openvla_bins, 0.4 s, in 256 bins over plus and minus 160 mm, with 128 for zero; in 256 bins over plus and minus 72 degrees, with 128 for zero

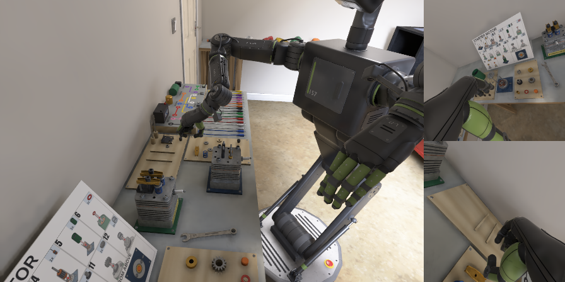R -88 -14 991, -9 74 67, -99 -2 -12, 13, tips 18 27 107, 17 67 108, 6 44 74, -10 40 66, -21 39 60. L 252 78 451, -2 82 56, 90 -23 36, 96, tips 15 12 123, 21 -106 124, 4 -106 125, -13 -107 122, -28 -104 102. Base. Camera 652, 2 -83 -56

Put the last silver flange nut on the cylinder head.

72 125 174 135 108 117 35 128 128 128 128 128 128 128 128 128 128 128 128 128 128 128 128 128 128 128 128 128 255 128 128 128 128 128 128 128 128 128 128 128 128 128 128 128 128 128 128
